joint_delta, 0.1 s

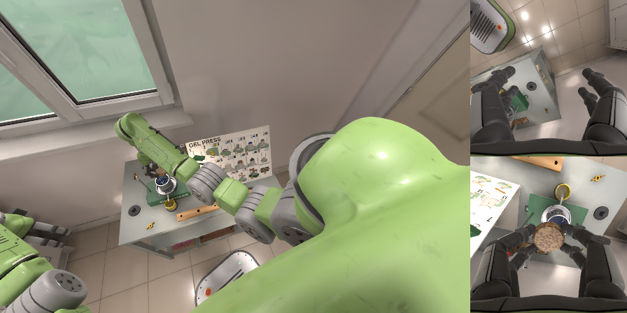R joints -18 26 41 40 127 139 60, 599 -27 225, -1 -1 -100, 8 100 -1, 38, tips 19 -27 146, 18 27 146, -18 27 146, -18 -27 146. L joints 20 15 57 42 117 151 -37, 558 375 257, 0 0 -100, 69 73 0, 107, tips 18 62 147, 18 -61 147, -18 -62 147, -18 62 146. Torso joints 774. Base. Camera 93 -43 851, 47 -36 -81, -61 -79 0

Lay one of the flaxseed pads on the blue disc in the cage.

R486567372503581384593485t500507498i500488497m500489497r500511497 L500498503499499502498501t500501500i500500500m500500500r500500500 B500500500
